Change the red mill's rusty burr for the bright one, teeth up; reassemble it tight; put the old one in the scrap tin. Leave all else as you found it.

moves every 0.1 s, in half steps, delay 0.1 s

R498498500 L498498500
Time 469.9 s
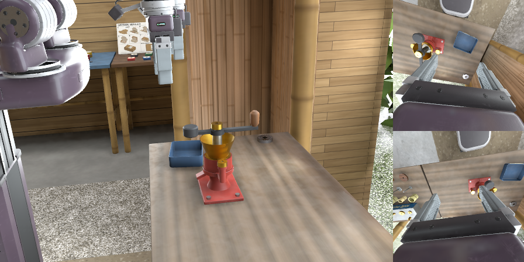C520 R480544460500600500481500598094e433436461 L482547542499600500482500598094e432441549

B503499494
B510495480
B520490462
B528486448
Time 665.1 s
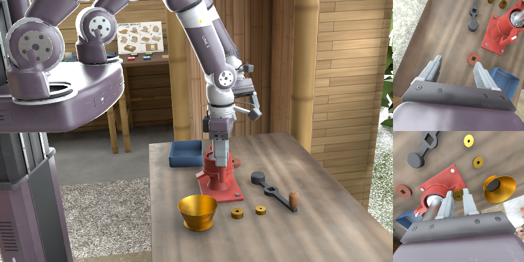C520 R513607484500600500460500408024e479490472 L536603556519582446405501468076e487500571

R498500498500620500500
R498500498500620502500
R498500498500622502500
R498500498500622502500
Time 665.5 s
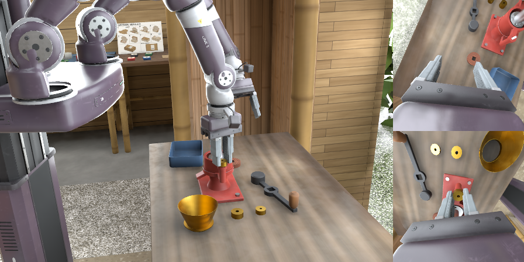C520 R513607484500600500404500472024e479490472 L536603556519582446405501468076e487500571

R498500498500620502500
R498500498500620502500
R496500498500622502500
R496500498500622502500
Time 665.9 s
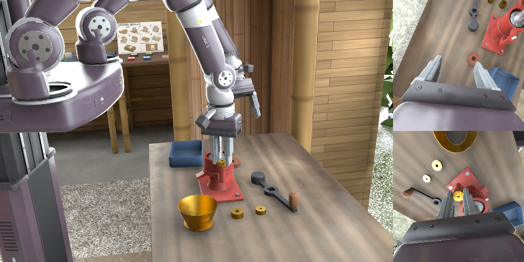C520 R513607484501600500418500557024e479490472 L536603556519582446405501468076e487500571

R496500498500622502500
R496500498500620502500
R496500498500620502500
R496500498500620500500
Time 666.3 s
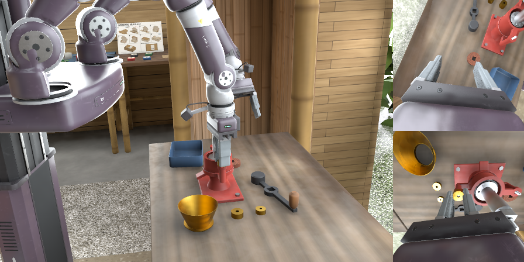C520 R513607484500600500492500600024e479490472 L536603556519582446405501468076e487500571

R496500500500622500500
R496500500500622500500
R496500500500620500500
R496500500500620500500
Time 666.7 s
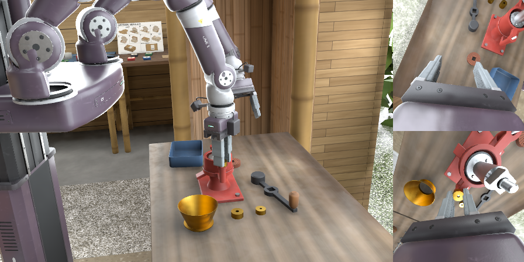C520 R513607484500600500564500577024e479490472 L536603556519582446405501468076e487500571

R496500500500620500500
R498500500500622500500
R498500500500622500500
R498500500500620500500
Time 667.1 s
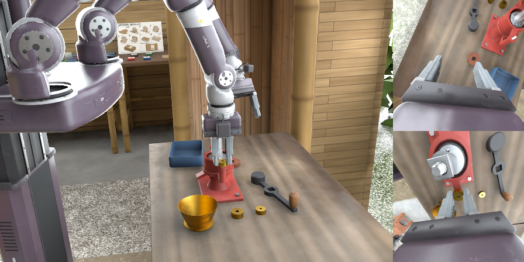C520 R513608484500600500599500488024e479490472 L536603556519582446405501468076e487500571

R498500500500620500500
R498500500500612500500
R498500500500572500500
R498500500500528500500
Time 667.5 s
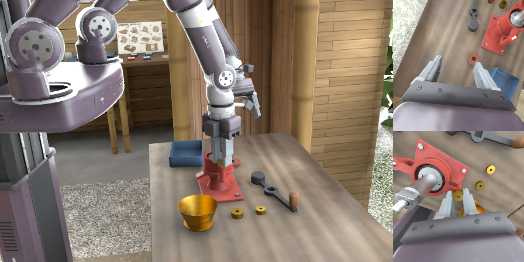C520 R513608484500600500565500424024e480490472 L536603556519582446405501468076e487500571

hold
hold
R498498498500500500500
hold
hold
